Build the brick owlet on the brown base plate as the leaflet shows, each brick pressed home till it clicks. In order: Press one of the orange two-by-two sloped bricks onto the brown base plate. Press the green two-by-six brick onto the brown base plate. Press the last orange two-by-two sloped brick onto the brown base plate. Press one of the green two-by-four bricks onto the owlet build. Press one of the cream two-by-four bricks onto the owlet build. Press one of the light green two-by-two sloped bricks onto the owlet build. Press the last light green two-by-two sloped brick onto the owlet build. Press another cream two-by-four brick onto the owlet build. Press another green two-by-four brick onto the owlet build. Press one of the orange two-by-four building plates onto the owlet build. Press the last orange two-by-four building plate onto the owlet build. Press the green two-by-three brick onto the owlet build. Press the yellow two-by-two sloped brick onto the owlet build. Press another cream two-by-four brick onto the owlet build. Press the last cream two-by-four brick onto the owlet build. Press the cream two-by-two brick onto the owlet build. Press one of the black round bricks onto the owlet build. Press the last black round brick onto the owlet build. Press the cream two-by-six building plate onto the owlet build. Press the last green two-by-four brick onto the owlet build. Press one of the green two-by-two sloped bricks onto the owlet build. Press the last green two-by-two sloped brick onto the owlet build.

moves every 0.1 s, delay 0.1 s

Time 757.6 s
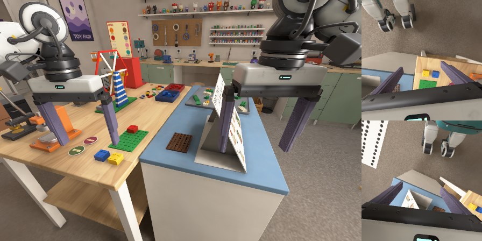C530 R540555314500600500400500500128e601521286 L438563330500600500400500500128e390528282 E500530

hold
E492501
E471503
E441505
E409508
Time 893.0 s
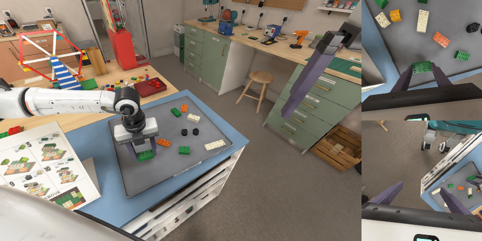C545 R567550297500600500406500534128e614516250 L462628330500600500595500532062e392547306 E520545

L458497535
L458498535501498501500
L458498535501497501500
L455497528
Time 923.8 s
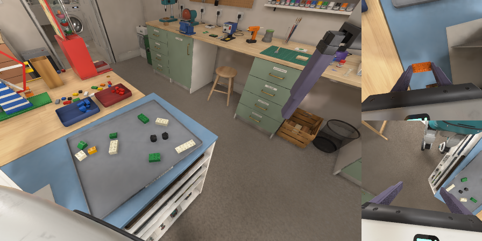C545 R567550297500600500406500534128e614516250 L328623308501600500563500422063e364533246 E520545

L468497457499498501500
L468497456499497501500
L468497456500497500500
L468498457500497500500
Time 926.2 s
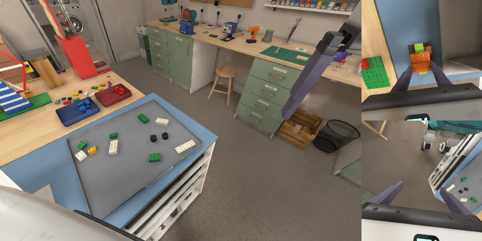C545 R567550297500600500406500534128e614516250 L297626266500600500569500428063e364540238 E520545

L500505500
L500508500
L500510500
L500512500
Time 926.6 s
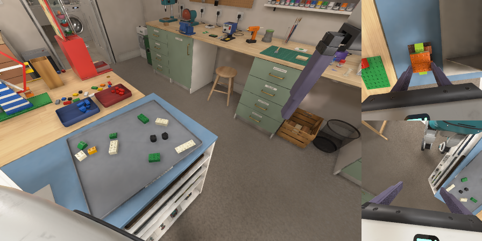C545 R566550297500600500406500534128e614516250 L296627266500600500569500428063e363541239 E520545

L500514500
hold
L500512500
hold
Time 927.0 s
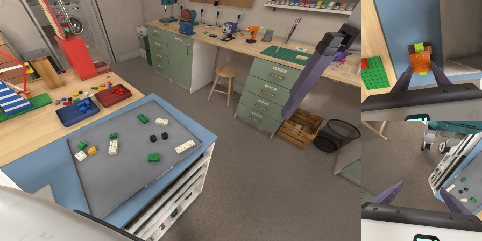C545 R566550297500600500406500534128e613516250 L296628266500600500569501428063e363541240 E520545

hold
L500506500e502504495
L500501500500500500514e501500492
L500500500500500500511
hold
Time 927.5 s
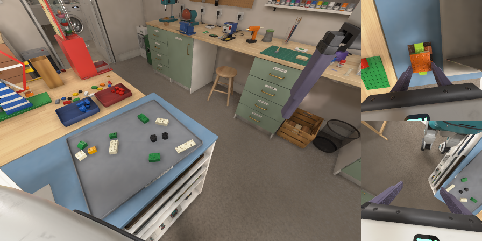C545 R567550297500600500406500534128e614516250 L297627266500600500569501428063e364541237 E520545

L501499500
hold
L500494500
L502488502
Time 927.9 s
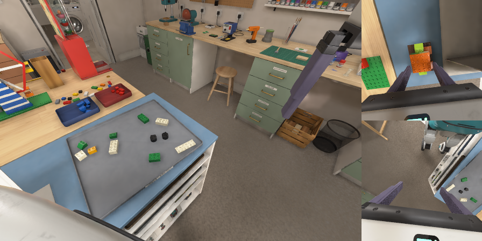C545 R567550297500600500406500534128e614516250 L297627266500600500569500428074e364541237 E520545

L509482507
L518479514
L529487523
L537497530
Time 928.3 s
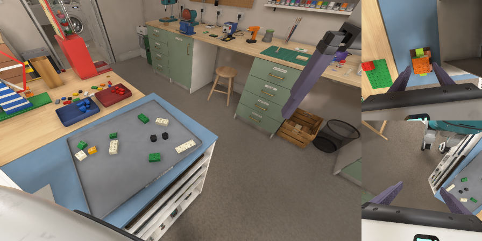C545 R567550297500600500406500534128e614516250 L302619270499600500569501428074e365534233 E520545

L541503534500500499500
L542504534500500499487e501493499
L542504533e500495502
L541503533e499495507
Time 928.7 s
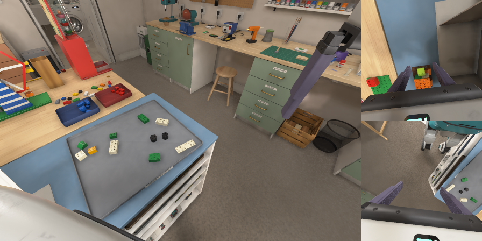C545 R567550297500600500406500534128e614516250 L318620283499600500569500428074e366528230 E520545

L541504533e498497511
L541504534e498499512
L541504533e497500517
L541503533e497501519
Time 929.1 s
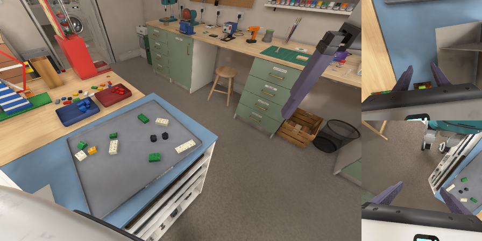C545 R567550297500600500406500534128e614516250 L336621298499600500569500428061e365526234 E520545

L542503533e497504522
L542504534
L541504534
L541504532
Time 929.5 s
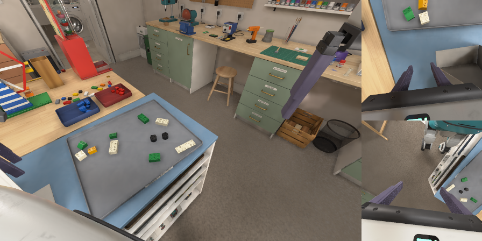C545 R567550297500600500406500534128e614516250 L355623313499600500569500428061e364527244 E520545

L543504530500498500500
L545503526500496499500
L548503518500492499500
L551504510501489500500
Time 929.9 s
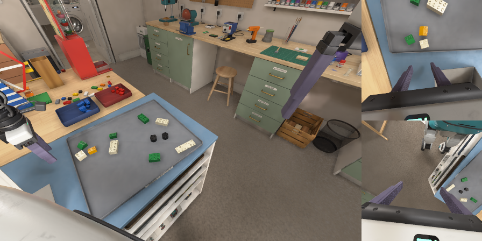C545 R567550297500600500406500534128e614516250 L376625327500600499573500431061e364531256 E520545

L552504505501487500500
L553503503500486500500
L553503503500485500500
L553504504500485499500
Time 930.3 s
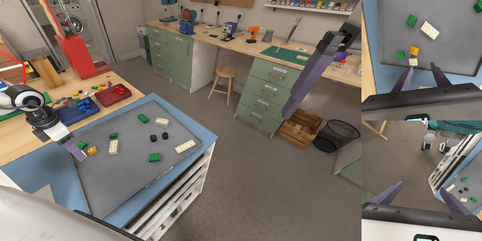C545 R567550297500600500406500534128e614516250 L400626329499600500585500447061e366534265 E520545

L553504503500485499500
L553503503500486500500
L552504503500486500500
L552504503500485499500e518513535
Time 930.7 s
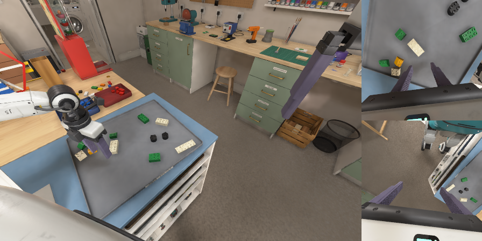C545 R567550297500600500406500534128e614516250 L423628330499600500594501467061e370540278 E520545

L553503503500485499500e523513536
L553502504501486500500e526514536
L553504502500486500500
L552504503500485500500
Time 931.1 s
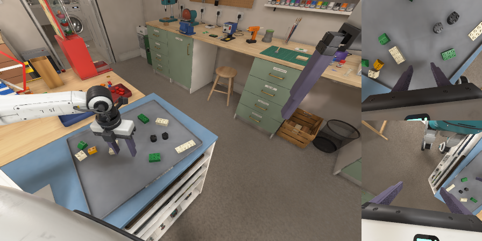C545 R567550297500600500406500534128e614516250 L446629332499600500599501488061e380547295 E520545

L549504503500486499500
L544505503500488499500
L533506502500491500500
L522507501500494500500
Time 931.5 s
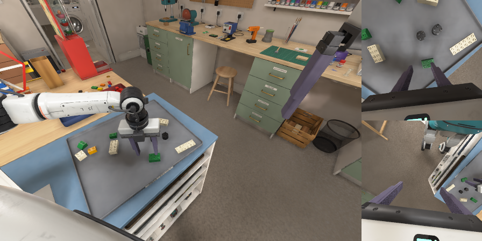C545 R567550297500600500406500534128e614516250 L467631333500600499600501508061e395553308 E520545

L511506501501497499500
L504504500
hold
hold
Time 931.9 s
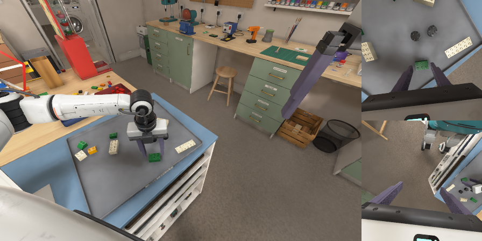C545 R567550297500600500406500534128e614516250 L471633333500600500599500513061e400556311 E520545

hold
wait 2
L499505500
L499511499
L500514499
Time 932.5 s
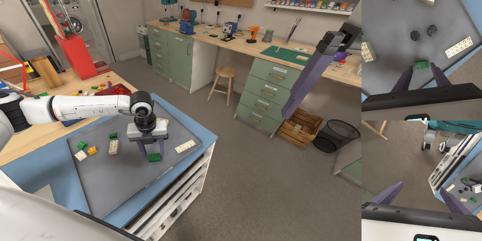C545 R567550297500600500406500534128e614516250 L471634333500600500599500512061e400556311 E520545

L501513500500501500500
L500510501
L500507501
L500503500
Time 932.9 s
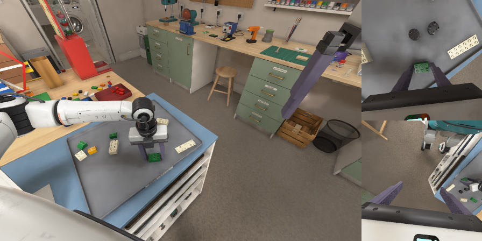C545 R567550297500600500406500534128e614516250 L471640333500600500599500511061e401558310 E520545

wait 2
L500500500500500500460
L500500500500500500460
L500500500500500500460
hold
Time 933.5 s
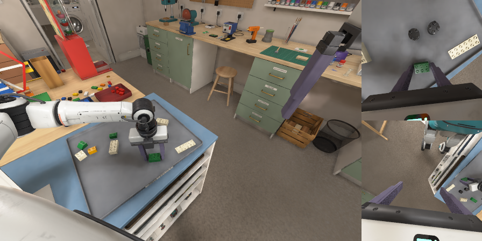C545 R567550297500600500406500534128e614516250 L471641333500600500599500511061e401559310 E520545

L500500500500500500460
L500500500500500500490
L500500500500500500490
L500500500500500500490
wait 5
L500494500
L499486500
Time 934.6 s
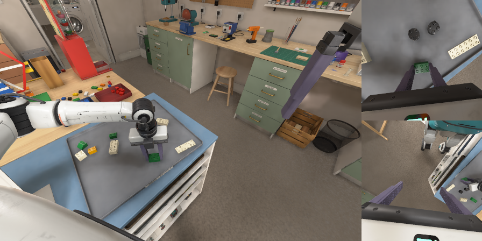C545 R567550297500600500406500534128e614516250 L471641333500600500599500511046e401559310 E520545

L493476500
L485472500499502500500
L469478499499504500500
L454488498500506500500
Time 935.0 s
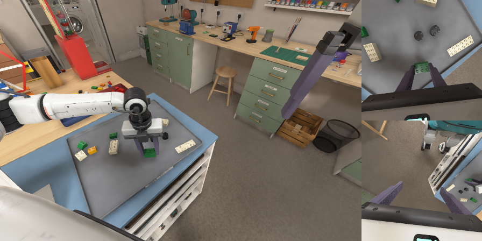C545 R567550297500600500406500534128e614516250 L468632333500600500599500510046e397555309 E520545

L448495498500507500500
L447497498500508501500
L447497498499507501500
L447497498499507500500
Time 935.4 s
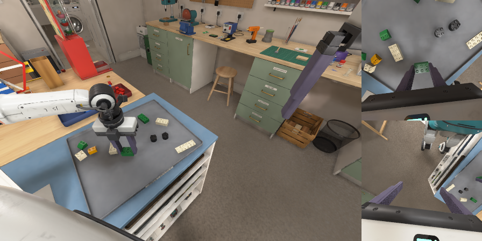C545 R567550297500600500406500534128e614516250 L446628332500600500600500500046e382548296 E520545

L447497498500507500500
L447497498500507501500
L448497498500507501500
L447498499500507501500
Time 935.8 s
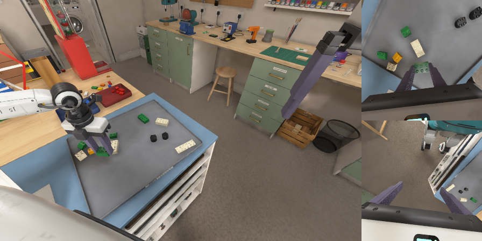C545 R567550297500600500406500534128e614516250 L420626331500600500599500488046e371541280 E520545

L447498498500508500500
L447497498500508500500e491489472
L447497498500507501500e494493477
L447497499500507501500e496494481
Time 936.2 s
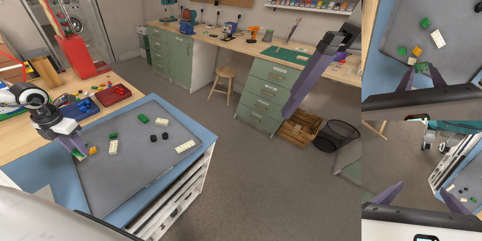C545 R567550297500600500406500534128e614516250 L397625330500600500597500476046e366535267 E520545

L448497495500507500500e497493482
L449497491500508500500e497494480
L451497483500508501500
L454497476500507501500
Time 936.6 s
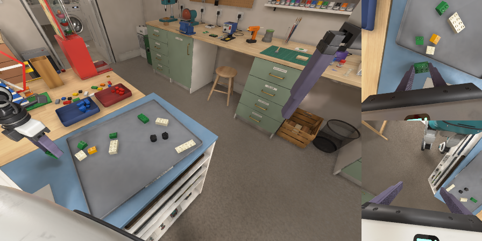C545 R567550297500600500406500534128e614516250 L374624327500600500594500465046e364532258 E520545

L457497470500507501500
L458497468500508500500
L458497467500508500500e501495473
L458497467500507500500e501499476
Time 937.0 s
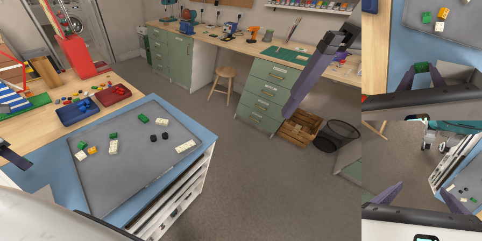C545 R567550297500600500406500534128e614516250 L354622314500600500589500455046e364527246 E520545

L459497468500507500500
L459497468499507501500
L459497467499507501500
L458497467500508500500
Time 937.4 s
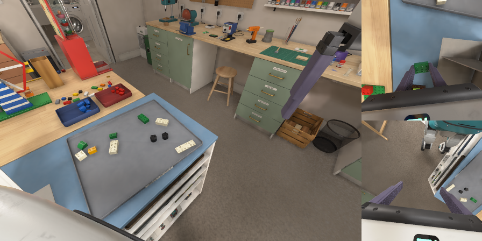C545 R567550297500600500406500534128e614516250 L336621300500600500584500446046e365527237 E520545

L458498467500508500500e501507489
L459497468500507501500e499510493
L458497468499507501500
L459497467499507501500
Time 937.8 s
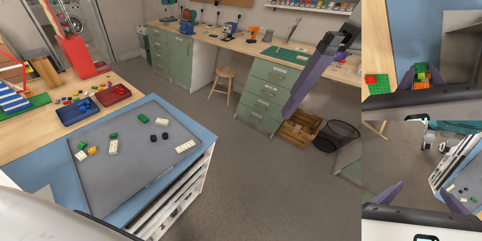C545 R567550297500600500406500534128e614516250 L318620285500600500577500437046e366529232 E520545

L461498470500507501500
L465500473500506501500
L474504480499505500500
L482506487499503501500
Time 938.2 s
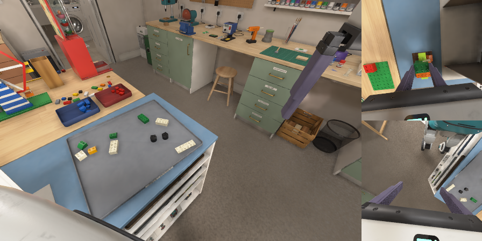C545 R567550297500600500406500534128e614516250 L302620272500600500571500430046e365533235 E520545

L491505494500502501500
L497503498
hold
hold
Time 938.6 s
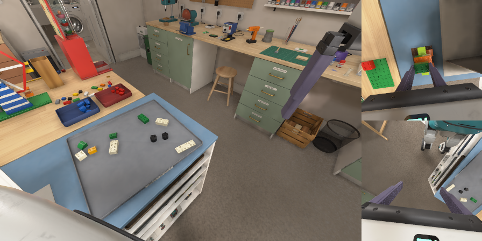C545 R567550297500600500406500534128e614516250 L298622270500600500569500428046e364537238 E520545

hold
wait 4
L500503500
L499505499
L499505500
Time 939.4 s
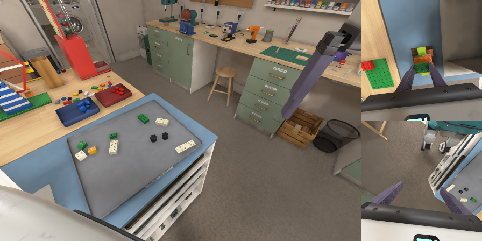C545 R567550297500600500406500534128e614516250 L298622270500600500569500428046e364537238 E520545

L500504500
L500505500
L500507500
L500510500
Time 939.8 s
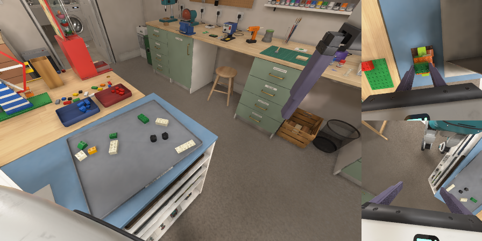C545 R567550297500600500406500534128e614516250 L298624270499600500569501428046e363538238 E520545

L500512500
hold
L500510500
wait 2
L500505500
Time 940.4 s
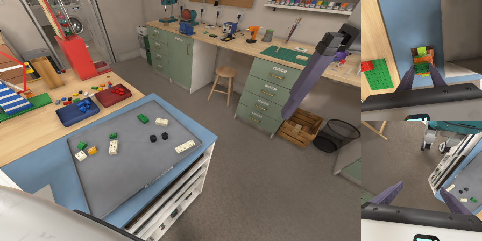C545 R566550297500600500406500534128e614516250 L297625270499600500569501428046e363539239 E520545

L500501500500500500514
L500500500500500500512
hold
hold
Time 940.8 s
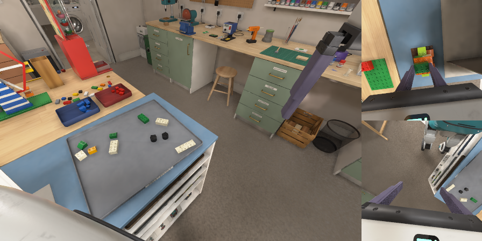C545 R567550297500600500406500534128e614516250 L298624270500600500569501428057e364538238 E520545

L500499500
L500494500
L501487501
L506480506499503499500
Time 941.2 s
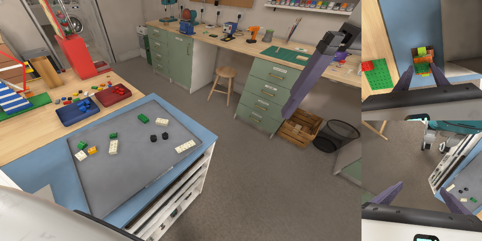C545 R567550297500600500406500534128e614516250 L298623270500600500569501428058e364537238 E520545

L513477513499508499500e502488493
L522486522500513500500e502489489
L528496529501516500500
L531502532500518500500
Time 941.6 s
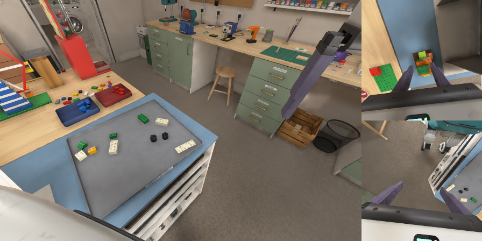C545 R567550297500600500406500534128e614516250 L304615276500600500561500420058e365532235 E520545

L532504532500518500479
L532505533500518499500
L531505532500518499500
L532506533500518499500e499502509
